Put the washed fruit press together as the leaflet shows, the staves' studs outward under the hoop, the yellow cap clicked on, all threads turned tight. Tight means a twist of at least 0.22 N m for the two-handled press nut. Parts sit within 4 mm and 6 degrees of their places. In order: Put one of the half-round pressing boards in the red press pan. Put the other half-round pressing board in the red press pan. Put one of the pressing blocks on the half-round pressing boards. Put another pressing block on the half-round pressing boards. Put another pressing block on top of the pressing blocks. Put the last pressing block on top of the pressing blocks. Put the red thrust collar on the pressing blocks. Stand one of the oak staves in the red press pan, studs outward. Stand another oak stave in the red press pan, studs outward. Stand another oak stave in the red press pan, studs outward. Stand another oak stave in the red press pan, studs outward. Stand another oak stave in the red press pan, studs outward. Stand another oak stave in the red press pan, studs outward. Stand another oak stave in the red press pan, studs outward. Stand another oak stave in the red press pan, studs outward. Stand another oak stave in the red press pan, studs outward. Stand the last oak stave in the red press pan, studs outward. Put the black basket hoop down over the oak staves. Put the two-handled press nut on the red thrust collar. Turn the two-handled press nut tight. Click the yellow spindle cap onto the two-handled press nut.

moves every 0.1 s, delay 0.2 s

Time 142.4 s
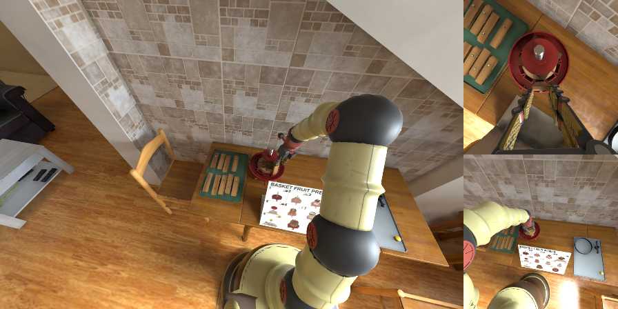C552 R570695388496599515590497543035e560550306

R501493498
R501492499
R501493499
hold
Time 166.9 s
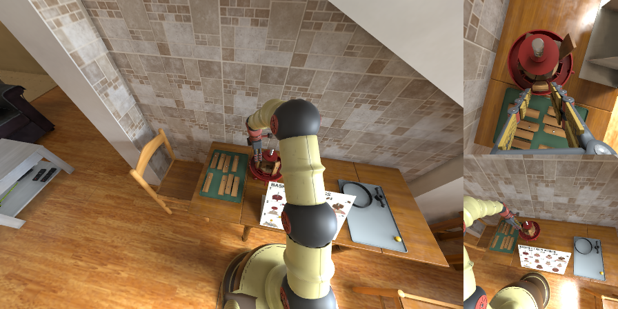C552 R539700404518598503512501401045e537563322

hold
hold
hold
hold
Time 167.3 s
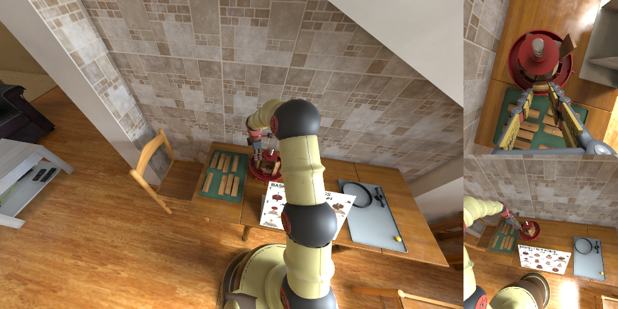C552 R539700404518598503512501401036e537563322

hold
R501497499500500500490
R501494499
R501490499
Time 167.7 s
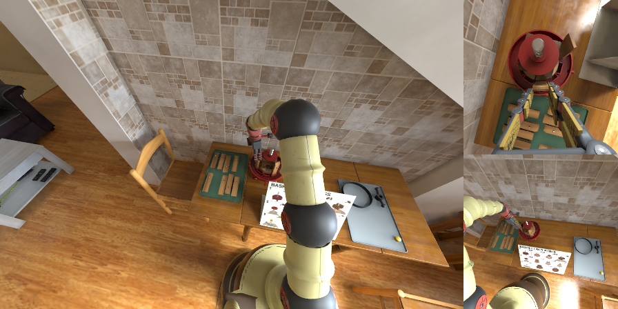C552 R539700404518598503512501401035e537563322

R501484499
R501480499
R501482499
R501488499500501500500
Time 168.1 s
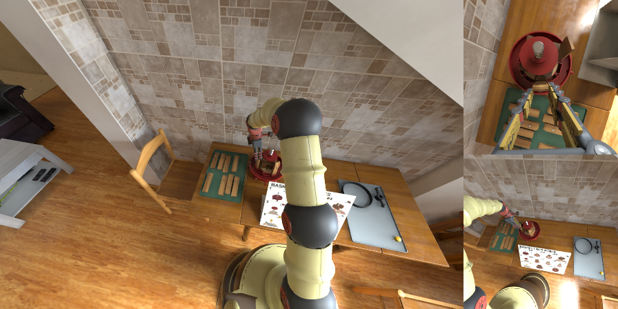C552 R539696404518598503512501401035e537562320

R500494503500506500500
R499496509500512500500
R499498517500522500500
R501497525500532499500
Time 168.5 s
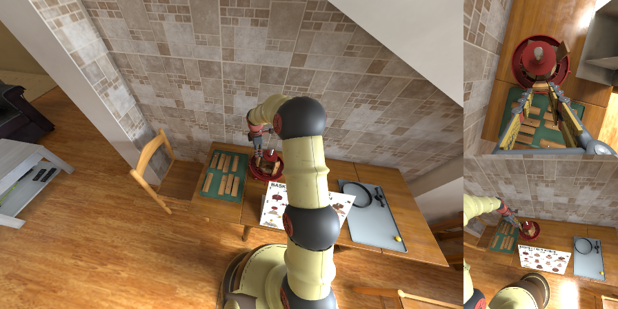C552 R538691405518598502508501400035e537560320

R506497528500538500500
R512498528501540500500
R518498526501540500500
R522498523501540500500
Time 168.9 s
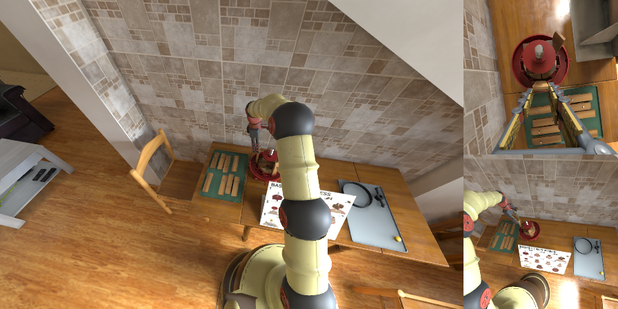C552 R539691415517598494464500407035e538570328

R525498520501540500500
R528498516501540500500
R531498511501540500500
R532497506501540500500
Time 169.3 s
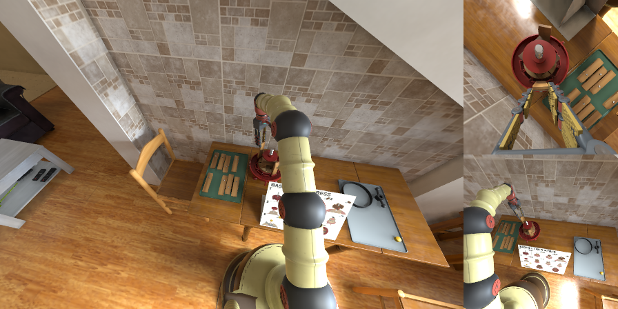C552 R547691426510598485417500444035e544583337

R533498501501540500500
R533498497501540500500
R531498492500540500500
R528498487500538500500
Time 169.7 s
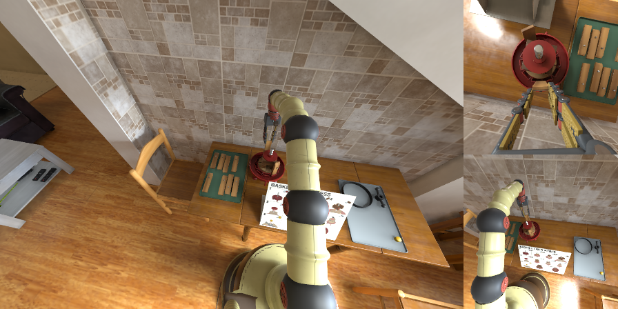C552 R561691429500599483400500502035e554589340

R523500483500534499500
R518500483500529499500
R512500486500521500500
R507500491500513500500
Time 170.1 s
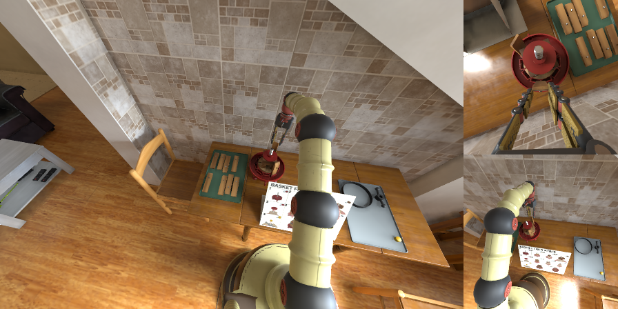C552 R572691425491599486417500556035e563584336

R503499495500506500500
R500499498500502500500
hold
hold
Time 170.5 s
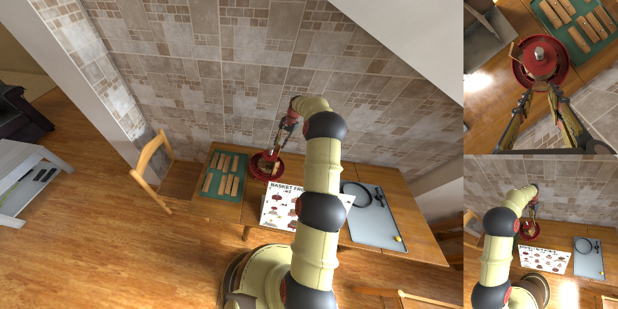C552 R576692421488599488432500573035e566581334

hold
hold
R500497498
hold
hold
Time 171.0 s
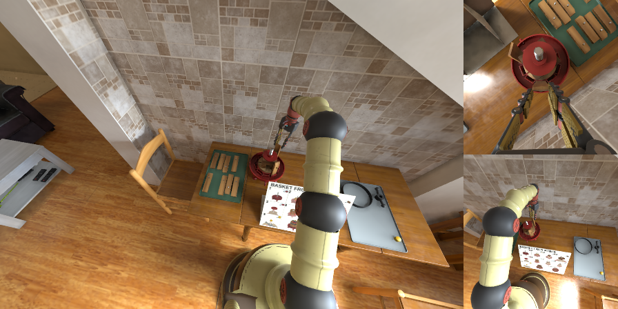C552 R576692421488599488432500573035e566580334

hold
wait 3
R500500499
R500501499
R500502499
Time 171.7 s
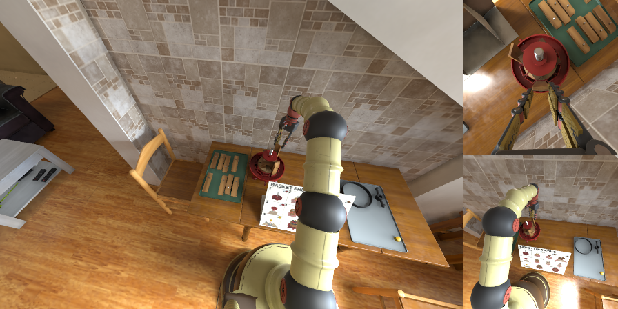C552 R576691421488599488432500573035e566580334

R500502499
R500502498
R500501498
R500503498
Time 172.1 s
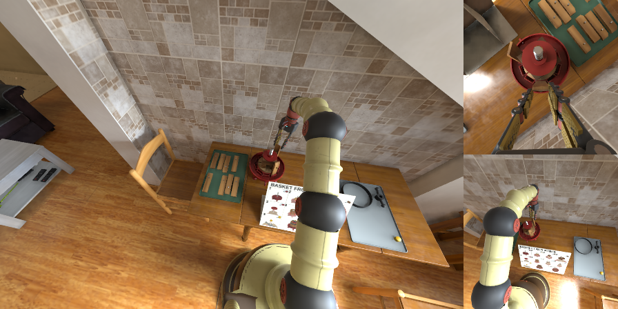C552 R576693421488599488432500573035e566581334

R500504499
R500504499
R501502499
hold
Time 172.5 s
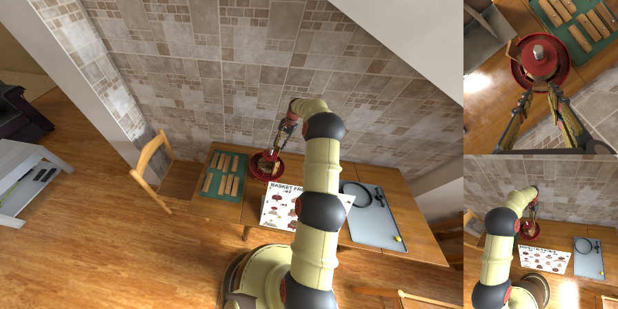C552 R576695421488599488432500573035e566582335

hold
hold
R500502499
R500506499
R500509498
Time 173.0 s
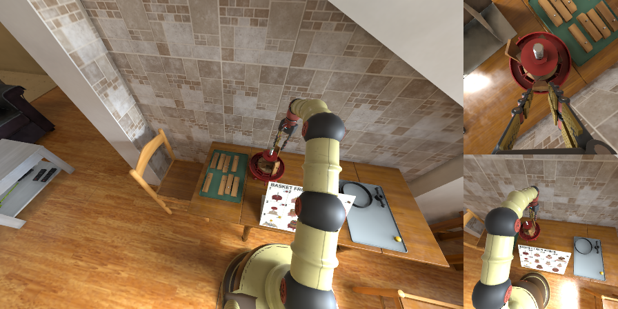C552 R576696421488599489432500573035e566583335

R500507499500500500510
R500503498500500500507
hold
hold
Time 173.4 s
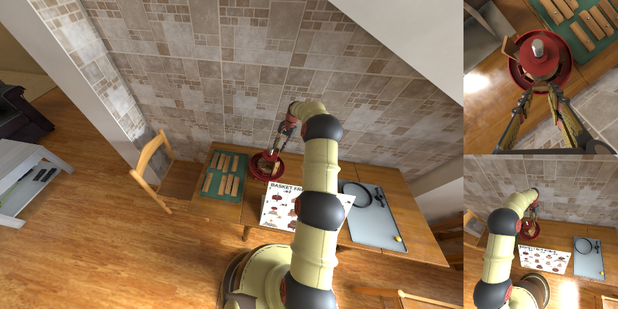C552 R576700421488599488432500573035e566585336

R500499499
hold
hold
hold
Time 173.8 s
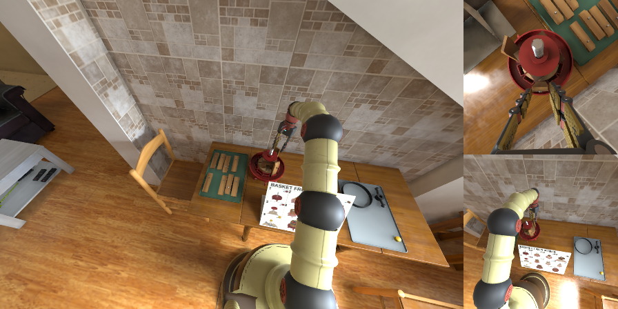C552 R576700421488599488432500573042e566585336

hold
R501493499
R501487500
R502480501501496500500
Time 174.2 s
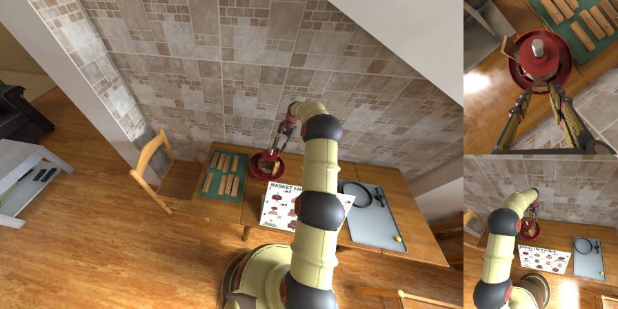C552 R576700421488599488432500573042e566585336

R501477501501490501500
R496478502501480502500
R490484503502469503500
R482490504502461504500
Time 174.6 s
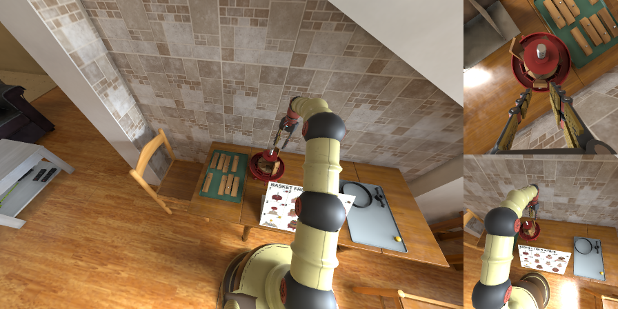C552 R576692422488599488424499565042e566582335

R476492506503458505500
R471494506503457506500
R467495507503457506500
R464499507503457507500
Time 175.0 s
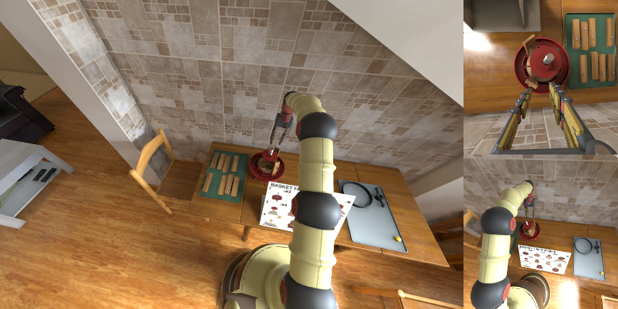C552 R568688425490598485401492512042e562583336

R461502508503456508500
R461507508504456508500
R461510507504457508500
R462514505504458509500
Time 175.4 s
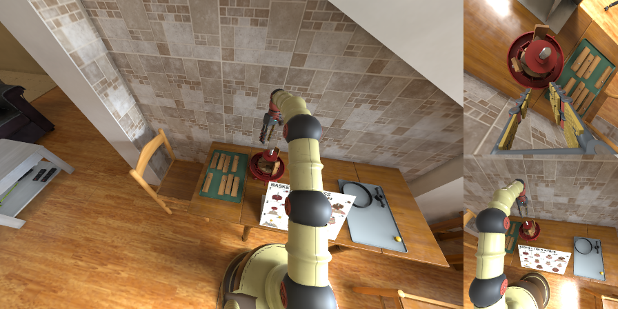C552 R552689429491598483416483448042e554588339

R464517504505458509500
R466521503505457508500
R468525501505457508500
R470529499505458508500
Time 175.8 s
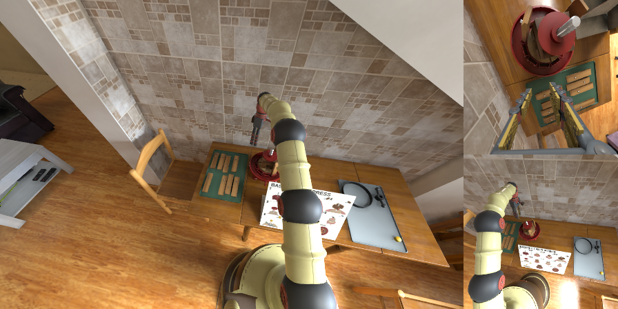C552 R535696432490598482467480408042e546594342

R473531498505458508500
R475533496505457507500
R477536495505457507500
R478535494505457506500
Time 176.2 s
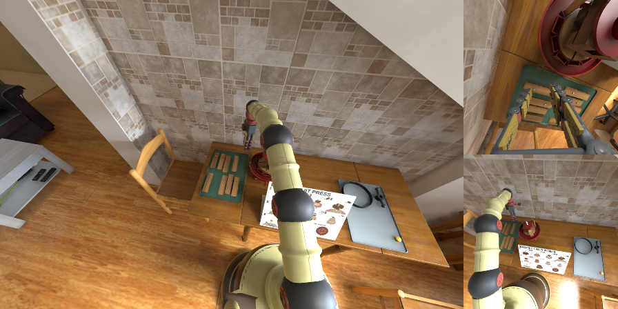C552 R522710432491598482532486406042e539603345

R480535493505457506500
R480533492505458505500
R483530492505462504500
R487521493504471502500
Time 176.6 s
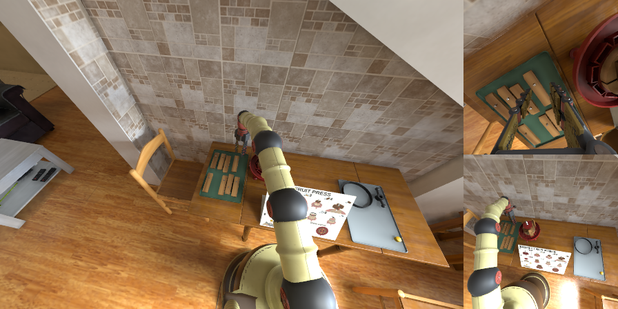C552 R513726430494599484583496445042e532611346

R493511496502482501500
R497503498501491501500
hold
hold
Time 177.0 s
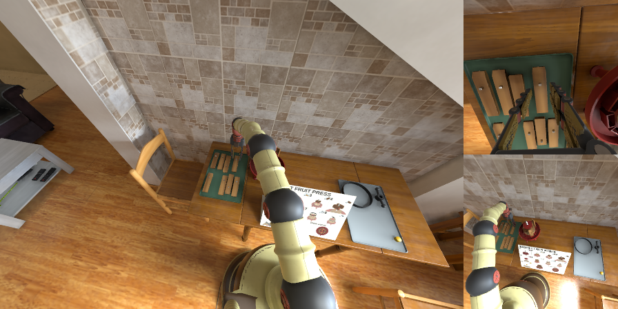C552 R507735428498599486598499480042e528615346

hold
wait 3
R500500499
R500502499
R501507498
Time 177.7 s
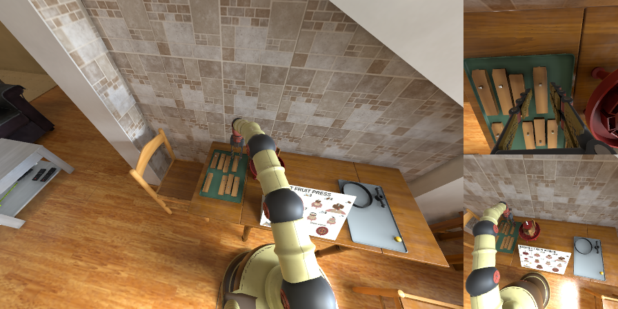C552 R507735428498599486598500481042e527616346

R501511499
R501514499500499500500
R500513499
R501509498
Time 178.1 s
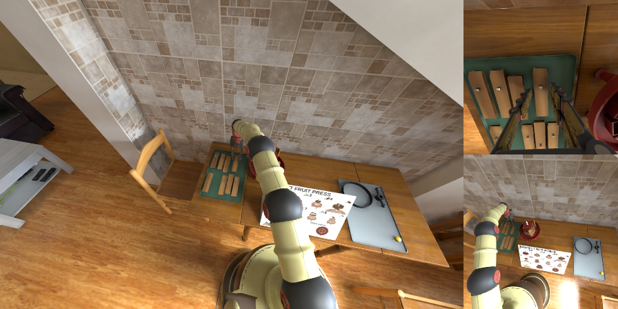C552 R507739428498599486598500481042e527619347

R501504498
hold
hold
R501498498501500500486
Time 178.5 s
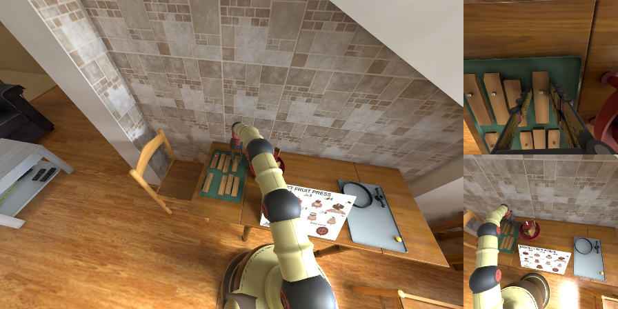C552 R507744428498599486598500482042e527623347

hold
hold
hold
hold
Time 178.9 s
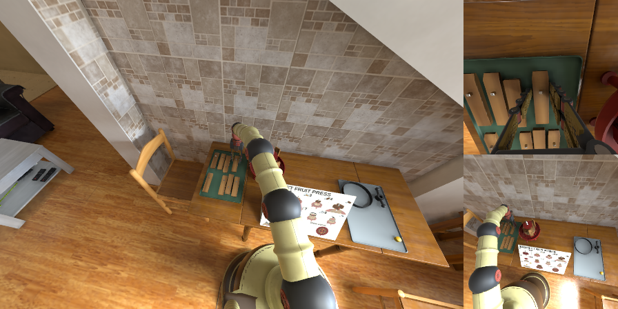C552 R507744428498599487598500482042e527622347

hold
hold
hold
R501498499500500500490
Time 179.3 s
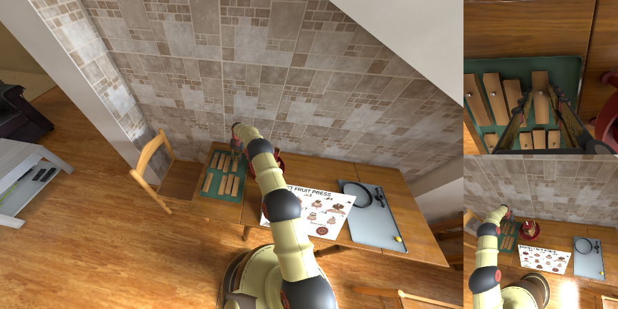C552 R507744428498599487598500482035e527622347

hold
hold
hold
hold
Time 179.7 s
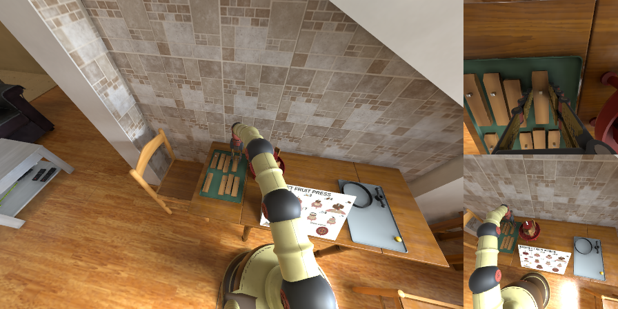C552 R507744428498599487598500482035e527623347

hold
hold
R501492498
R501485498500501498500
R503475497500505491500
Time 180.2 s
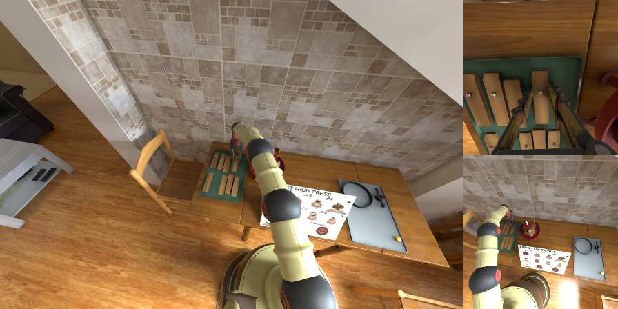C552 R507744428498599487598499482035e527623347

R507469493500509482500
R512466488502512473500
R516464483505515466500
R520461477510516464500
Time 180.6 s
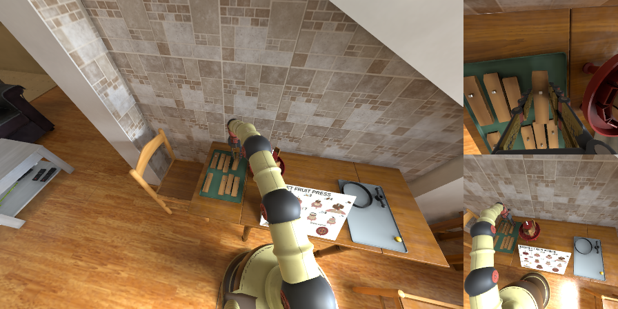C552 R509734427514598487594483472035e523617345

R523458473515515464500
R524457471519514465500
R523458471523513466500
R520463473527512468500
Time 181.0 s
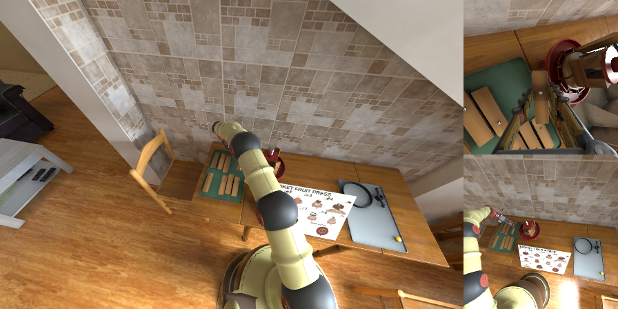C552 R518718417558581495567449446035e512605338

R517469475531512470500
R515476480534512473500
R513483485535511476500
R512491490534509479500
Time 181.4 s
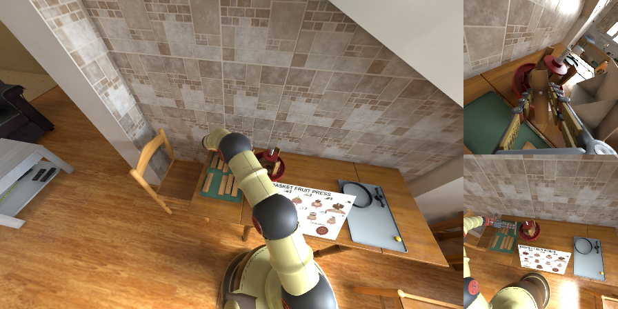C552 R526704407587548509532457415035e503599331

R512497494530507483500
R517500498520505489500
R521501500511502494500
R519501500
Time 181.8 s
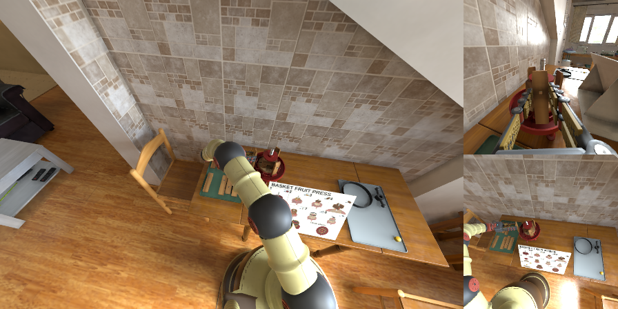C552 R531701403598518512513494401035e498610331

R513500499
R506499499
hold
hold
